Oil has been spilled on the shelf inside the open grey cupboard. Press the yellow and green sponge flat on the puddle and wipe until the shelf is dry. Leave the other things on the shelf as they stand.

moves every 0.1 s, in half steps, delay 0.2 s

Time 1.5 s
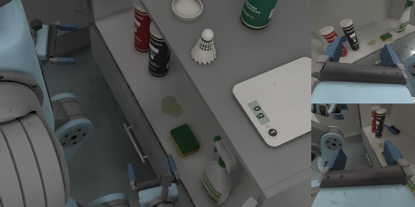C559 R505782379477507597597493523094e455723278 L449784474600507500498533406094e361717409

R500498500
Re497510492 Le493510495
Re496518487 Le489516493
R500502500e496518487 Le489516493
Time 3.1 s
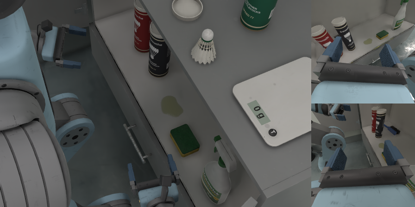C559 R505782379477507597597493523094e454727276 L457786471598515492487530405094e358721412

L567516466499522524500
L567518468501524526500
L565518466501524526500
L565516466503522525500
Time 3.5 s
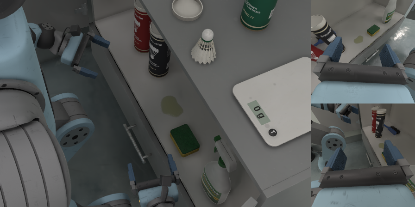C559 R505782379477507597597493523094e454727276 L472789463591533475466524409094e360723423

L565516468503520525500
L565516468505520525500
L565516468507522525500
L567516468507522525500
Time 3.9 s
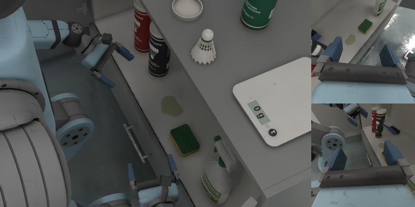C559 R505782379477507597597493523094e454727276 L487793455578550461447517417094e369726437

L569516468509520523500
L569518466511520524500
L569518466513522524500
L571516469515522524500
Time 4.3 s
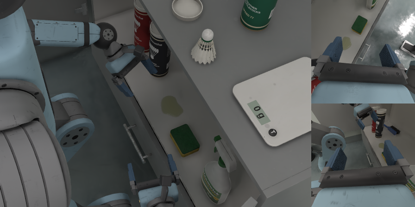C559 R505782380477507597597493523094e454727276 L500797449562563454433511426094e385729445

L571516469515520522500
L571516469518520520500
L571514469518520518500
L564512474518518516500
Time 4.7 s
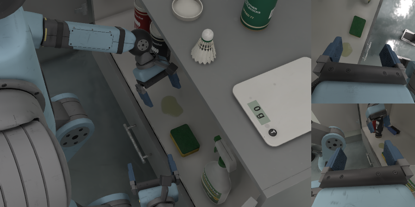C559 R505782379477507597597493523094e454727276 L517801440539579453420504440094e407729448

L553510479516514514500
L538508485511510509500
L523504491507508505500
L510502497
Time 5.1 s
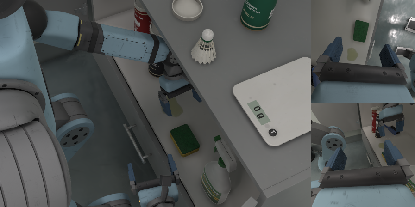C559 R505782379477507597597493523094e454727276 L531805434522589460412500452094e429725447

hold
hold
hold
L500502500
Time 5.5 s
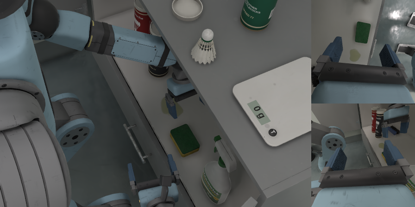C559 R505782379477507597597493523094e454727276 L535805433518591462410500456094e435723446

Re499506496 L500506500e500508502
R500498500e497514492 L500514498e499516504
Re496520487 L500522500e500524502
Re496524483 L500526500e500528500
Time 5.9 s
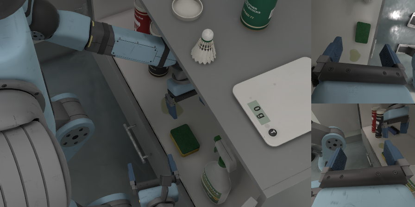C559 R505782380477507597597493523094e454727276 L535806433519591462410500455094e435723446

Re494528481 L500532500e498534500
Re494530481 L500536500e500538500
Re496532481 L500538500e500538500
Re496532483 L500538500e500538500
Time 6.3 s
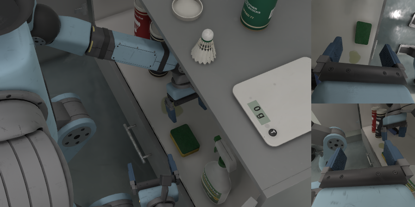C559 R505782380477507597597493523094e453732272 L535811433519591462410500455094e434730446

Re496532483 L500536500e500538500
Re498530484 L500534500e500536500
R500500500e500526488 L500530500e500532500
R500502500e499522490 L500524500e500526500
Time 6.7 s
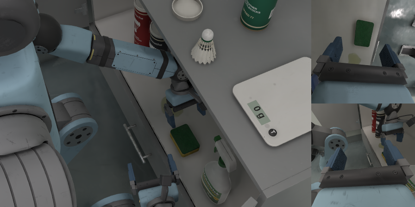C559 R505782379477507597597493523094e452739268 L535821433519591462410500455094e435738446

Re501516494 L500518500e500518500
L500512500e500510500
hold
hold
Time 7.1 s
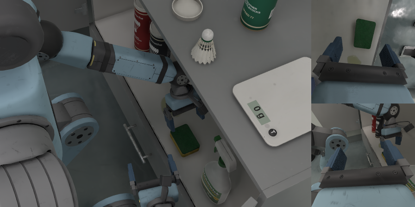C559 R505782379477507597597493523094e452744266 L535826433519591462410500455094e434744446

hold
R500500500 L500500500
Re501510496 Le494514501
Re501516492 Le490522503
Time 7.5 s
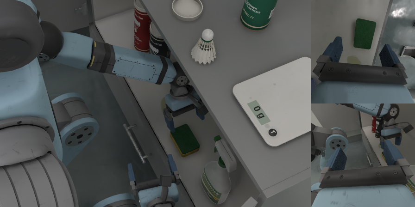C559 R505782379477507597597493523094e452745266 L535827433519591462410500455094e434744446

Re501516492 Le492522503
R500500500
hold
hold
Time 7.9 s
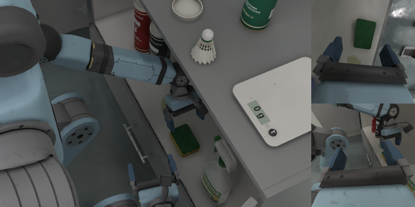C559 R505782379477507597597493523094e452747264 L535827433519591462411500455094e433748447

hold
hold
L501510496
L501522494500500500496e509496505
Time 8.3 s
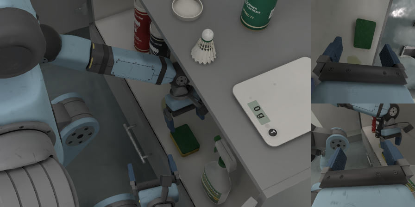C559 R505782379477507597597493523094e452747264 L535827433519591462410500455094e433748447

L501538490e519492507
L502550488500500500492e530488500
L502556484e539486493
L504556484500500500497e546482490
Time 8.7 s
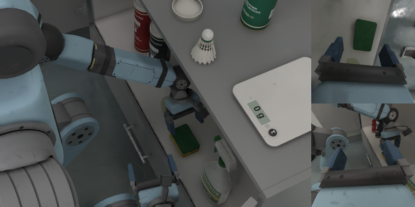C559 R505782379477507597597493523094e452748264 L535830432519591462411500455090e436747447

L504550486e548480486
L504538488e545478480
L503524492
L503512494
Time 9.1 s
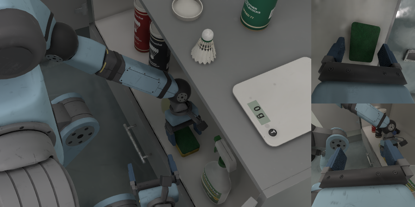C559 R505783379477507597597493523094e452748264 L536844428519591462410500455083e446743445

hold
hold
L500502500500500500460
hold
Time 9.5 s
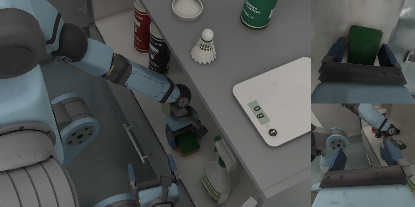C559 R505783379477507597597493523094e452748264 L536847427519591462410500455083e451741442

hold
hold
hold
hold
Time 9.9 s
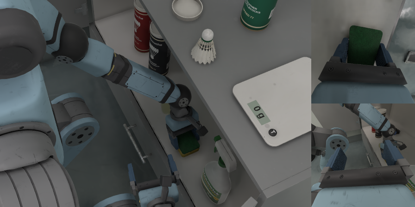C559 R505783379477507597597493523094e452748264 L536848427519591462410500455066e452740442

hold
hold
L498496504500498500500
L497490506500494500500
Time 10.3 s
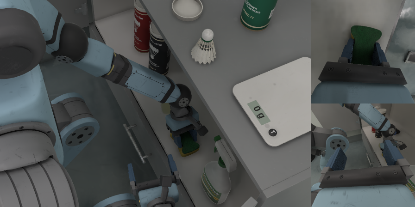C559 R505783379477507597597493523094e452748264 L536847427519591462410500455045e451740442

L495484509500488500500e461518523
L494478515500482500500
L491478523500476500500
L490484527500470500500
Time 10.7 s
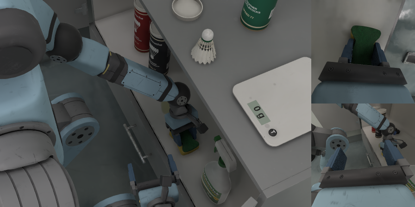C559 R505783379477507597597493523094e452748264 L536845428521591463413500451045e446743445

L488492531500466500500e457512521
L488498533500466498500e463510519
L487500535500466498500e465508518
L490500533500464500500e468508514
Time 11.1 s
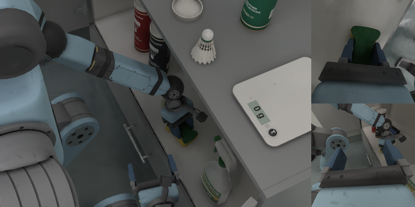C559 R505782379477507597597493523094e452748264 L533841434528591469426500433044e435747450

L488500533500464500500
L488498533500466500500
L486500534500466500500e473506507
L487500535500464500500e475504505
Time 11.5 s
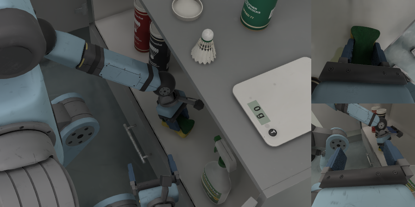C559 R505783379477507597597493523094e452748264 L531841441536591478447500415044e428749453

L486506532500464500500e477508493
L488510533500466500500e483508490
L488514531500470500500e490504497
L489516525500474500500e495500495
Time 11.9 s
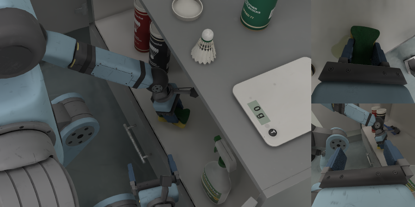C559 R505783379477507597597493523094e452748264 L528841449540591488472500404044e422751453

L492514519502482500500e499500492
L497510510502488500500e501502494
L499504504e501502496
Le500500498
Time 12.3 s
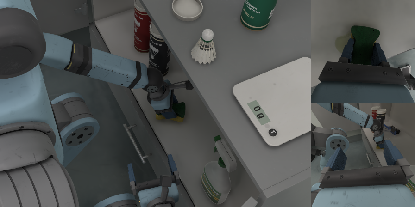C559 R505783379477507597597493523094e452747264 L525845455542591496491500400044e421751451

L500500500
hold
hold
L500504500
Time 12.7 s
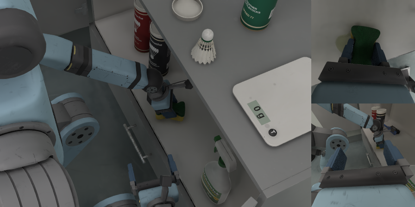C559 R505783379477507597597493523094e452748264 L525845455542591498494500400044e421751451

L500508500e505496509
L500512500e509496509
L500514502
L499512504
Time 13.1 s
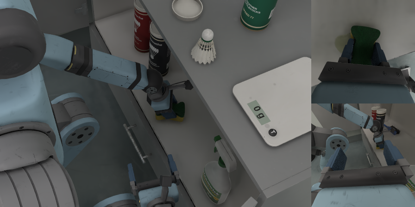C559 R505783379477507597597493523094e452748264 L525846455542591498494500400044e422751452

L501510510500500500500e507500493
L501508522e507500489
L500506530e509498491
L499506536e511498495
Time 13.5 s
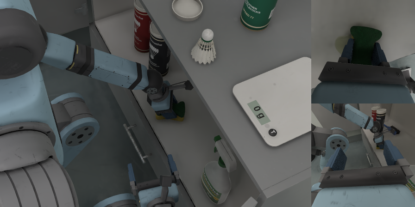C559 R505782379477507597597493523094e452748264 L526848456542591498494500400045e423751451

L499506536e510496503
L499506538
L501504538
L506504531
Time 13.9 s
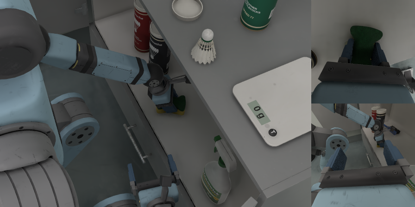C559 R505783379477507597597493523094e452748264 L526848463542591497494500400045e425750451

L510506519
L512504504
L510504487
L506504472
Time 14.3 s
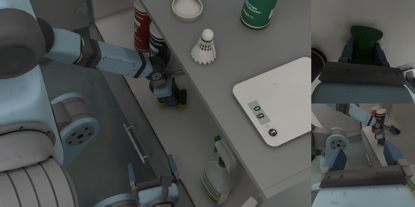C559 R505782379477507597597493523094e452748264 L528848469542591497494500400045e428749453

L501504464
L497506461e493504493
L497506461e494502503
L497502463e491500507
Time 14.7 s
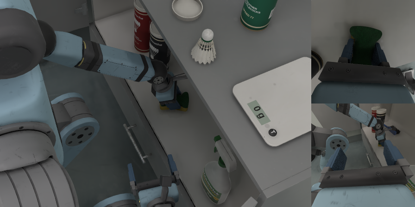C559 R505783379477507597597493523094e452748264 L529848465542591498494500400045e429749450

L497496463498502500500e489502507
L496486465498506500500e483504504
L499474464500510500500e479504505
L502468452500518500500e482502512
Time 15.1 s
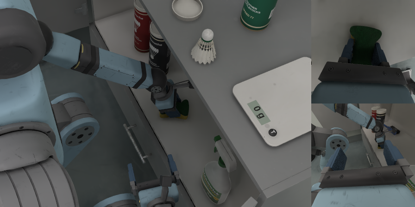C559 R505783379477507597597493523094e452748264 L529847457542591498494500400045e426750452

L506468440500524500500e490500519
L505470432500528502500e497496522
L505472430498528502500e504494519
L503480446498522500500e508492517
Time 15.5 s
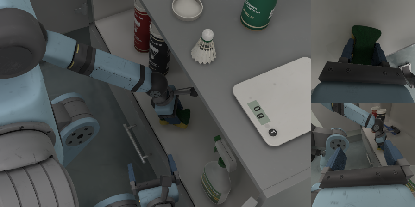C559 R505783379477507597597493523094e452748264 L529841446542591493481501402044e422750454

L500490466500516500500e507494511
L500496484e503498504
L501498494
hold
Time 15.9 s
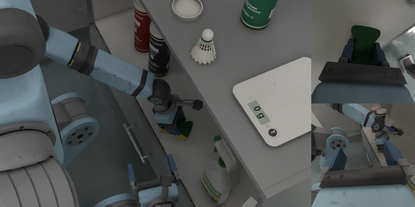C559 R505782379477507597597493523094e452748264 L529837434539591485464500407044e424749457

hold
L502502500500504500500
L504504499500510500500e507500493
L507506495500516500500e513498494
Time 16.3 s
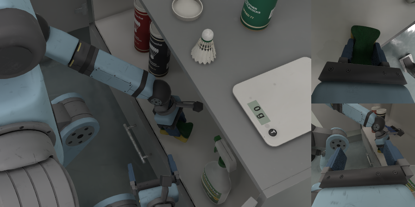C559 R505782379477507597597493523094e452748264 L529836433539591485464500407044e424749458

L507508491500522500500e519496494
L509512491500530500500e527492497
L509512489500534500500e534488502
L511512489500534500500e540486503
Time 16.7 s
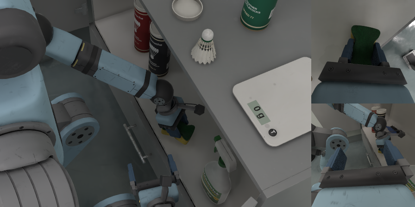C559 R505782379477507597597493523094e452748264 L531838432537591480453500412044e427748456

L511514489500534500500
L511512489500534500500
L509512489500534502500
L509514491500532502500
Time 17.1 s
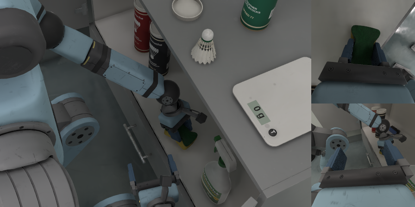C559 R505783379477507597597493523094e452748264 L533840430532591472434501425044e435746456

L509516491500530500500
L507518493500524500500
L505516495500518500500
L504512497500510500500
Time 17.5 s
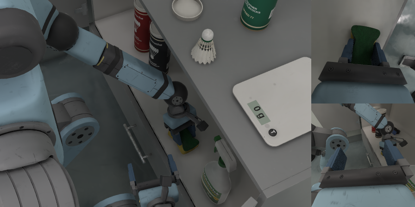C559 R505783379477507597597493523094e452748264 L535844428522591465415500447044e445742452

L500508498500504500537
L500506500500502500500
hold
hold
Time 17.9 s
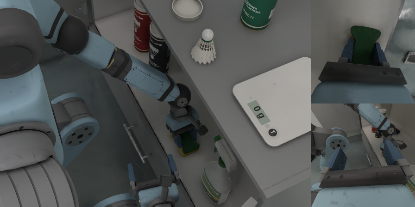C559 R505782379477507597597493523094e452747264 L536847427519591462411500454045e451740448

hold
hold
hold
hold
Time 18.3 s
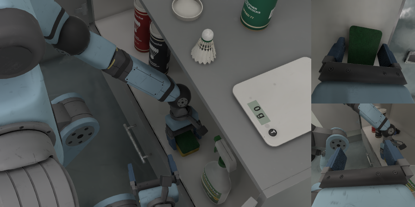C559 R505783379477507597597493523094e452748264 L536847427519591462411500455081e452739447

L500492502
L497484506500500500508
L492472513
L486460518500500500512
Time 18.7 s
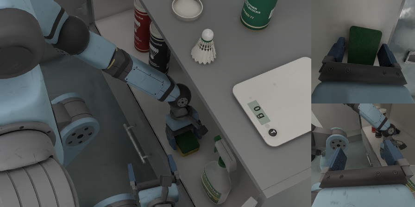C559 R505783379477507597597493523094e452748264 L536846427519591462411500455081e451740448

L473452521498500500500e435514566
L461448519e426510571
L443448517496500499500
L431452515494500497500
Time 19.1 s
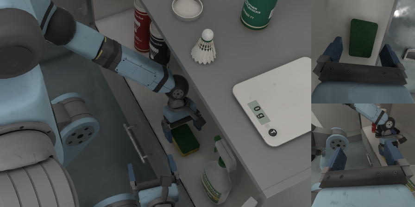C559 R505783379477507597597493523094e452748264 L533838430519591462411500455093e440743459

L432458513494500497500
L440466510
L459476507496500499500
L473486503
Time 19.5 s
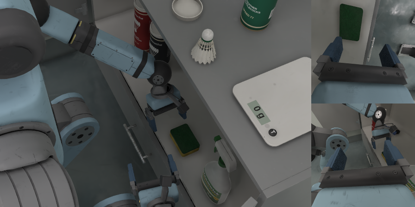C559 R505782379477507597597493523094e452748264 L519827434521589460411500455093e421744473

L488494502
L496500501
L500500500
hold
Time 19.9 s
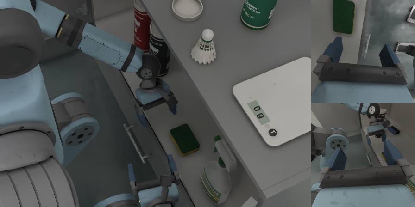C559 R505783379477507597597493523094e452748264 L513823435521589459411500455093e413744477

hold
hold
hold
hold
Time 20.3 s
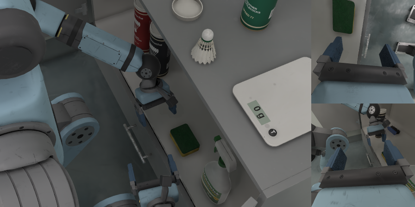C559 R505783379477507597597493523094e452748264 L513823435521589459411500455093e413744477

hold
hold
hold
hold
